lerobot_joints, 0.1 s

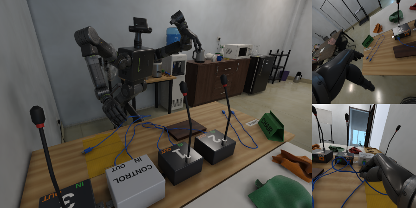R joints -13 126 -47 117 133 56 27, 422 -555 885, 68 12 -72, 61 -63 47, 0, tips 15 41 125, 22 49 125, 4 51 126, -12 47 121, -28 49 110. L joints 116 7 -62 81 67 -111 65, 504 -24 1174, 0 0 -100, -100 0 0, 96, tips 15 12 123, 21 -106 124, 4 -106 125, -13 -107 122, -28 -104 102. Torso joints 216. Base. Camera 950 -1025 1269, -53 74 -40, 81 58 0
{"right_j1.pos": -13.4, "right_j2.pos": 126.1, "right_j3.pos": -46.6, "right_j4.pos": 116.6, "right_j5.pos": 133.4, "right_j6.pos": 55.7, "right_j7.pos": 26.8, "right_grip.pos": 0, "right_thumb_x.pos": 15.3, "right_thumb_y.pos": 40.7, "right_thumb_z.pos": 125.3, "right_index_x.pos": 22.3, "right_index_y.pos": 49.0, "right_index_z.pos": 125.2, "right_middle_x.pos": 3.8, "right_middle_y.pos": 51.2, "right_middle_z.pos": 125.8, "right_ring_x.pos": -12.3, "right_ring_y.pos": 47.1, "right_ring_z.pos": 121.4, "right_little_x.pos": -28.0, "right_little_y.pos": 48.8, "right_little_z.pos": 109.7, "left_j1.pos": 116.1, "left_j2.pos": 6.9, "left_j3.pos": -62.5, "left_j4.pos": 80.9, "left_j5.pos": 67.1, "left_j6.pos": -110.7, "left_j7.pos": 65.3, "left_grip.pos": 100, "left_thumb_x.pos": 15.1, "left_thumb_y.pos": 12.0, "left_thumb_z.pos": 123.1, "left_index_x.pos": 21.1, "left_index_y.pos": -105.7, "left_index_z.pos": 124.2, "left_middle_x.pos": 4.0, "left_middle_y.pos": -106.2, "left_middle_z.pos": 125.3, "left_ring_x.pos": -12.5, "left_ring_y.pos": -106.9, "left_ring_z.pos": 121.5, "left_little_x.pos": -28.1, "left_little_y.pos": -104.4, "left_little_z.pos": 102.2, "t1.pos": 216.1, "forward.pos": 0.0, "left.pos": 0.0, "turn_left.pos": 0.0}

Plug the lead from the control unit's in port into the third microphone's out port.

{"right_j1.pos": -19.9, "right_j2.pos": 122.4, "right_j3.pos": -39.3, "right_j4.pos": 119.1, "right_j5.pos": 139.5, "right_j6.pos": 61.9, "right_j7.pos": 12.2, "right_grip.pos": 0, "right_thumb_x.pos": 17.1, "right_thumb_y.pos": 61.2, "right_thumb_z.pos": 117.2, "right_index_x.pos": 20.0, "right_index_y.pos": 39.3, "right_index_z.pos": 121.2, "right_middle_x.pos": 4.4, "right_middle_y.pos": 45.3, "right_middle_z.pos": 122.8, "right_ring_x.pos": -12.3, "right_ring_y.pos": 47.7, "right_ring_z.pos": 121.4, "right_little_x.pos": -27.9, "right_little_y.pos": 48.8, "right_little_z.pos": 109.7, "left_j1.pos": 116.1, "left_j2.pos": 6.9, "left_j3.pos": -62.5, "left_j4.pos": 80.9, "left_j5.pos": 67.1, "left_j6.pos": -110.8, "left_j7.pos": 65.3, "left_grip.pos": 100, "left_thumb_x.pos": 15.1, "left_thumb_y.pos": 12.0, "left_thumb_z.pos": 123.1, "left_index_x.pos": 21.1, "left_index_y.pos": -105.7, "left_index_z.pos": 124.2, "left_middle_x.pos": 4.0, "left_middle_y.pos": -106.2, "left_middle_z.pos": 125.3, "left_ring_x.pos": -12.5, "left_ring_y.pos": -106.9, "left_ring_z.pos": 121.5, "left_little_x.pos": -28.1, "left_little_y.pos": -104.4, "left_little_z.pos": 102.2, "t1.pos": 215.8, "forward.pos": -0.1, "left.pos": 0.1, "turn_left.pos": 0.0}
